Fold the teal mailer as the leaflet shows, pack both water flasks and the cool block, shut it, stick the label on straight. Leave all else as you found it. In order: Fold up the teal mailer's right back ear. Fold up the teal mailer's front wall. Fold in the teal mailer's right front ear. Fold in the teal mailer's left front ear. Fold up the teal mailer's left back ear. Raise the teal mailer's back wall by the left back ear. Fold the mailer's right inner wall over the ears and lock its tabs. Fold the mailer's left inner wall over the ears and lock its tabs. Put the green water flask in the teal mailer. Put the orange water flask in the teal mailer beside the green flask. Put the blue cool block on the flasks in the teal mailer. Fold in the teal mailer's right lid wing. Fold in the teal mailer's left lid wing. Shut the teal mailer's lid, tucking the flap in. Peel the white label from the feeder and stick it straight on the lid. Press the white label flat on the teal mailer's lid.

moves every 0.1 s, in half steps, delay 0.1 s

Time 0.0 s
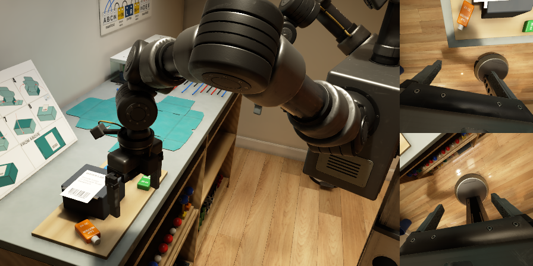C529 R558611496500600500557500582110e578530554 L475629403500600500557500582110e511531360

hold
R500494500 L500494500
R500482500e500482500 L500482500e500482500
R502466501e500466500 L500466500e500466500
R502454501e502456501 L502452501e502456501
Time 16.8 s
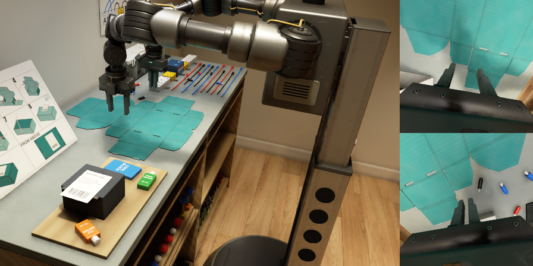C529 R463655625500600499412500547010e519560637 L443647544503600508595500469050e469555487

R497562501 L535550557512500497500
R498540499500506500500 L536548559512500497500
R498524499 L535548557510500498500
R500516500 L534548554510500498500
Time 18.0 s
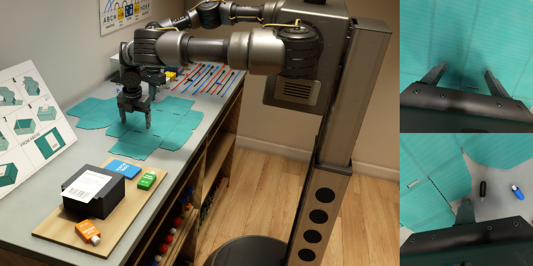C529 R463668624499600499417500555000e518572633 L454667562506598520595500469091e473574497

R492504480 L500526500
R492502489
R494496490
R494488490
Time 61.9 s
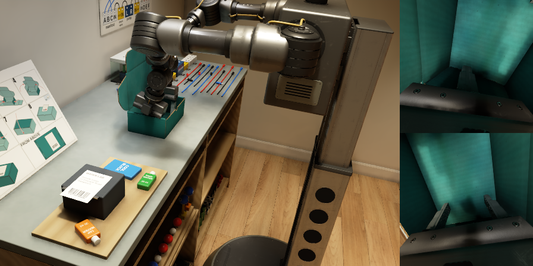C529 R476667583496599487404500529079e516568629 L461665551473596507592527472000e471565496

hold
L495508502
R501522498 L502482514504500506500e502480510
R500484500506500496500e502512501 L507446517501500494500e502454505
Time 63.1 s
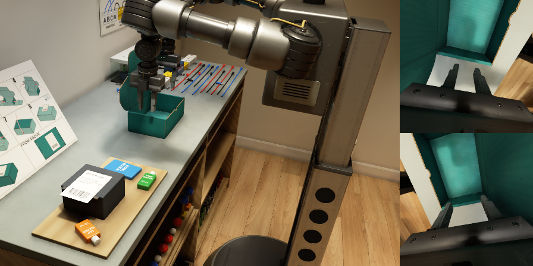C529 R477637595496599486404501528066e521548638 L466641539500600500596500471042e469547486

R511468598464500510500 L511500392501502498500e492488396
R509466597464500511500 L512500391e498490402
R509470593466500511500 L512502391498502499500
R506484558480500506500 L511502392
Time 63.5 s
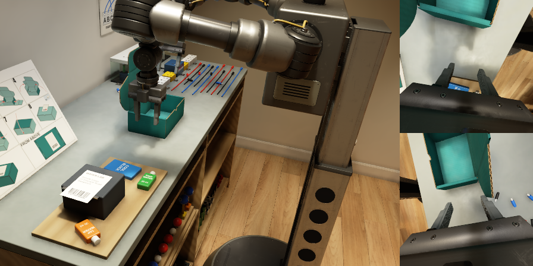C529 R479630616489591461404501528066e541548661 L469641516500600501595500470055e467545464

R500496522 L509504392
L509504392501502498500
L510504390
L512502391498502499500e535498395
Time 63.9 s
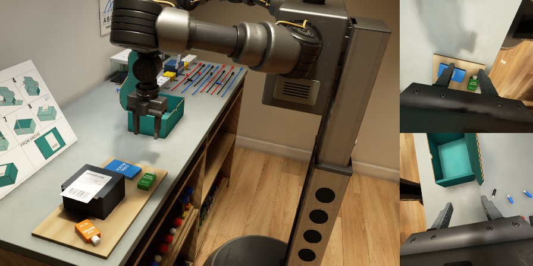C529 R479629621488588455404501528066e547550666 L471642493500600501595500468055e470546441

L512502395e540500402
L512510406e542510407
L509528416500502500500e540522421
R501500498 L503558446
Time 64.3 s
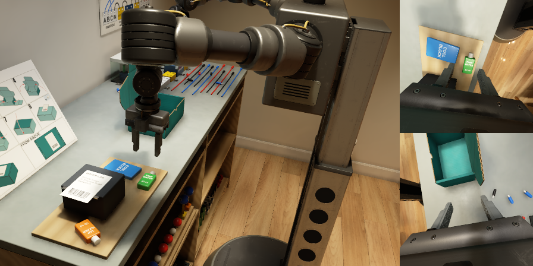C529 R479629621488588455404501528066e547550666 L474643472500600500595500468055e479547419

L501578479
L501556498
L500520504
hold
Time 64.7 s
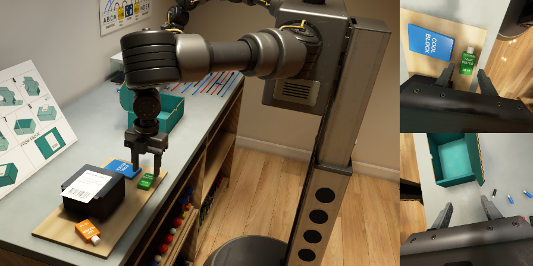C529 R479629621488589455404501528066e547550666 L474655467500600500594500467055e481555415

hold
hold
hold
hold
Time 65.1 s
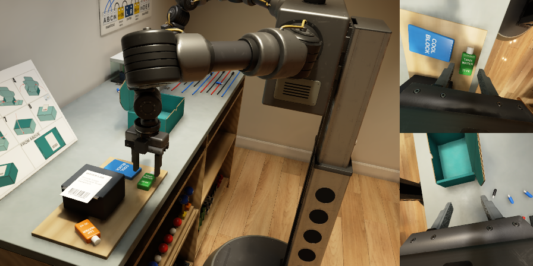C529 R479629621488589455404501528066e547550666 L474655467500600500594500467055e480555415

hold
hold
hold
hold
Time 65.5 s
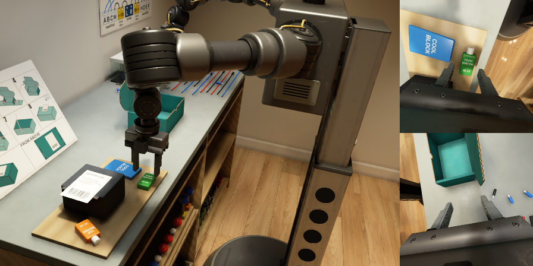C529 R479629621488589455404501528066e547550666 L474655467500600500594500467055e480555415

R505498498 L503500499
R507498499 L504498500
R504498500
hold
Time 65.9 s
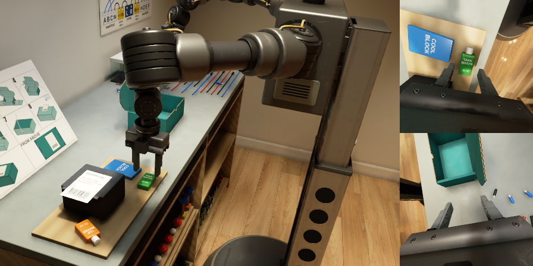C529 R480628621488589455404501528066e548550666 L474655467500600500594500467055e481555415

hold
L502532501500496500500
L503558504500494500500
R500500500 L504552502
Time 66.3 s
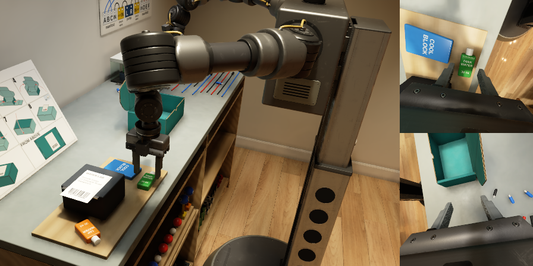C529 R480628621488589455404501528066e548550666 L475659467500600500595500469055e480557415

L500528500
hold
L500502500
hold
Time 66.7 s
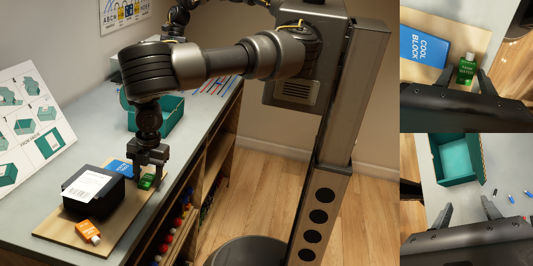C529 R480628621488589455404501528066e548550666 L475665467500600500595500469055e479562417

L500500500500500500477
hold
hold
hold
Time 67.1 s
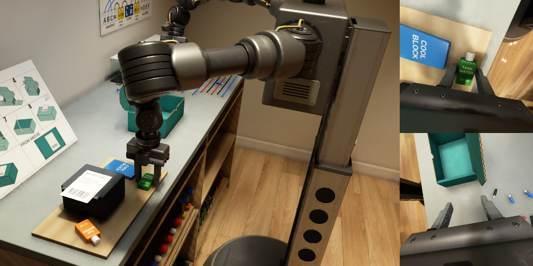C529 R480628621488589455404501528066e548550666 L475665467500600500595500469038e479562416

hold
hold
L500492500
L500476500
L500448500e504462497
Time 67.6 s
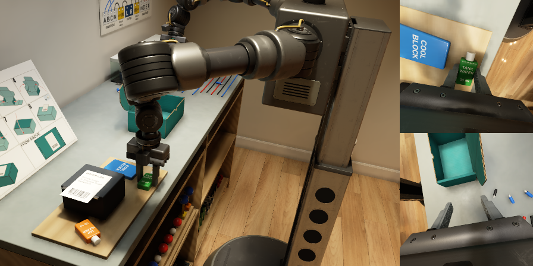C529 R480628621488589455404501528066e548550666 L475664467500600500595500469035e479562416

L502416501
L502422501
L501460498
L500490500
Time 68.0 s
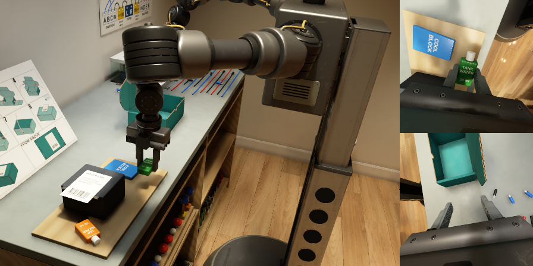C529 R480628621488589455404501528066e548550666 L475650467500600500595500469035e481552414

hold
hold
hold
L500486542
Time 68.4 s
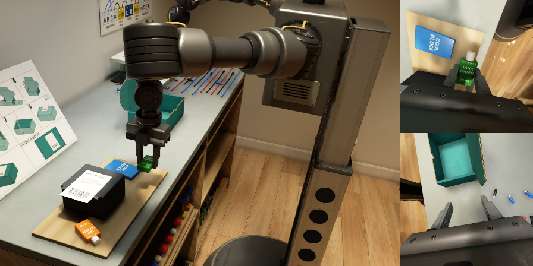C529 R480628621488589455404501528066e548550666 L475649467500600500595500469035e481552414

L500474584
L499468606498498499500
L500470606e461470605
L495474604
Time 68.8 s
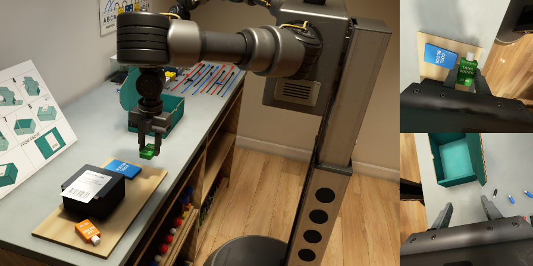C529 R480628620488589455404501528066e548550666 L475645481500600500595500470035e474549428

L489480603
L479488601
L472494602502498501500
L469498603
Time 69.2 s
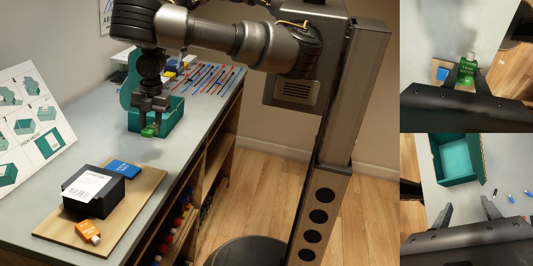C529 R480628621488589455404501528066e548550666 L472641503501600499596499470035e469545449

L468498604e496498598
L471498603e502498603
L476498602e506502598
L491500602e512506596
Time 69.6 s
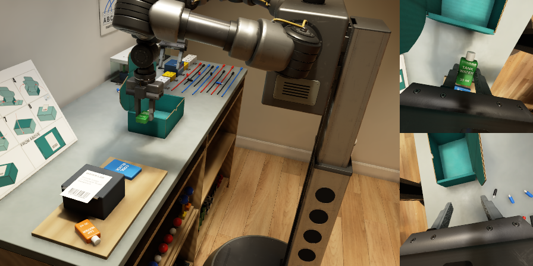C529 R480628621488589455404501528066e548550666 L465640525501600499596499471035e467545471

L508500604
L522502603
L526502603
L529504602
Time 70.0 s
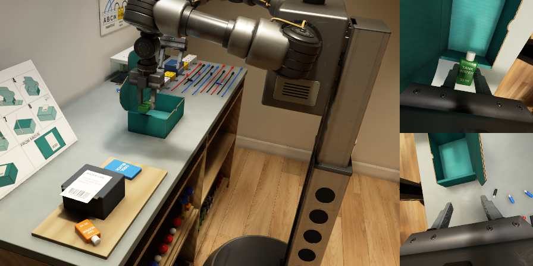C529 R480628621488589455404501528066e548550666 L466641547500600500596499471035e471547492

L529504602
L529514598
L526526590e552526591
L519554562e540540565
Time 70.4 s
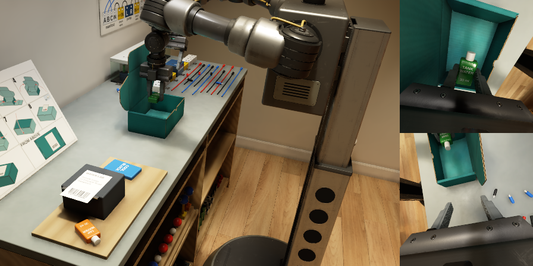C529 R480628621488589455404501528066e548550666 L472642569500600499596499471035e479551513

L510578531502498501500e524554538
L500592509
L498588499
L500568496
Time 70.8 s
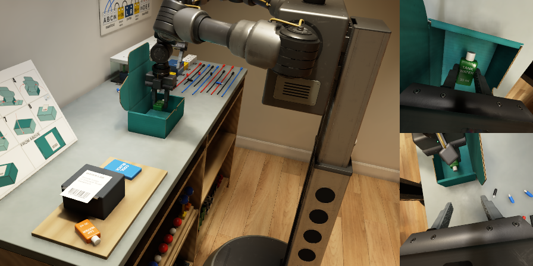C529 R480628621487588455404501528066e548549666 L475657578501600500596499472035e486561524

L499538497499500502510
L500514500
L500504500
hold
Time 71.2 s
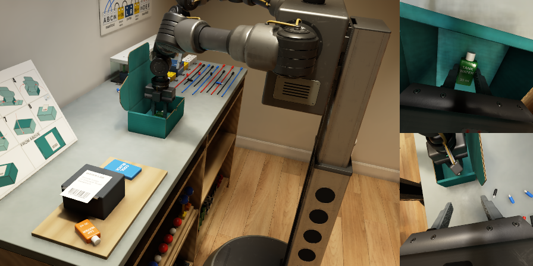C529 R480628621488589455404501528066e548550666 L475667578500600499596500472035e488569525

hold
hold
hold
L502452501
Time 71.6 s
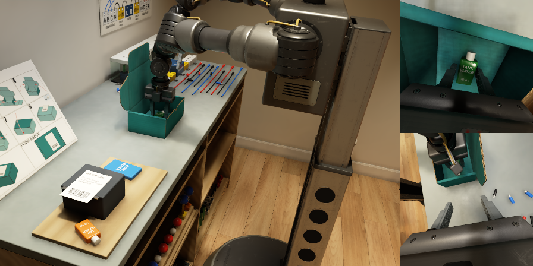C529 R480628621488589455404501528066e548550666 L474667578500600500596500472045e488569525

L501406498
L498382495
L500392482501502498509
L492424447501510498500e467434444
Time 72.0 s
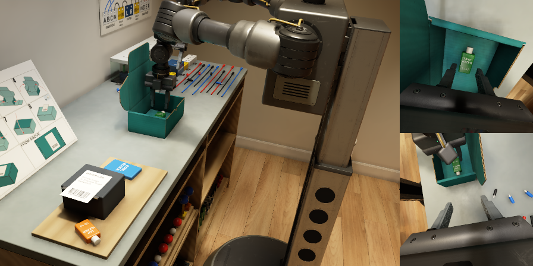C529 R480628621488588455404501528066e548550666 L474654578500600500596500472045e485558522

L485464411498518499500
L482488389498522499500
L481496382500524500500
L482498383501524498500
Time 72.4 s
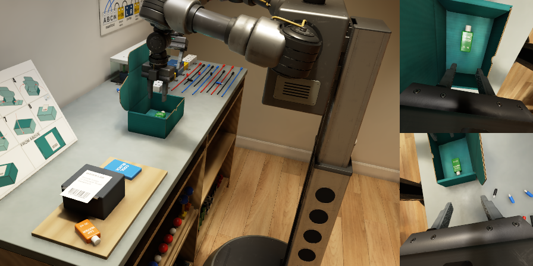C529 R480628621488588455404501528066e548550666 L472641562500600500592500462045e476548506

L483498386498522499500e469482397
L484498388498522499500e477480398
L483498386498522499500e484480395
L483498388500522500500
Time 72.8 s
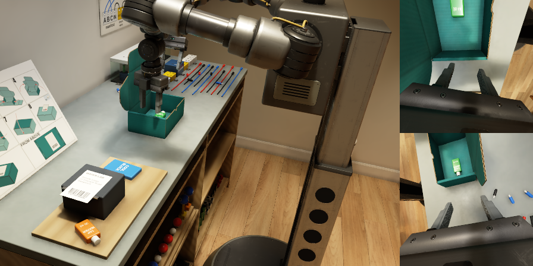C529 R480628621488588455404501528066e548550666 L469641538500600500584500446054e469544483

L483498386500522500500
L483498386498522499500
L482498389498524499500
L484498393498528499500e513488402
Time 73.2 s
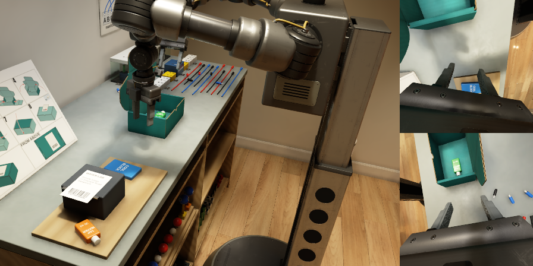C529 R480628621488589455404501528066e548550666 L465640514500600500574500433054e468542460

L486500398500532500500e518490407
L486498403500540500500e522492413
L487498410500546500500e524498423
L489498415500550500500e525512423
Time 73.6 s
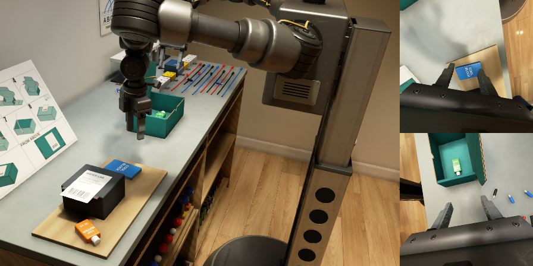C529 R480628621488589455404501528066e548550666 L462640492500600500556500417054e472540440

L489500415498552499500e527518420
L489498415498552499500
L489498415500552500500
L489498415500552500500
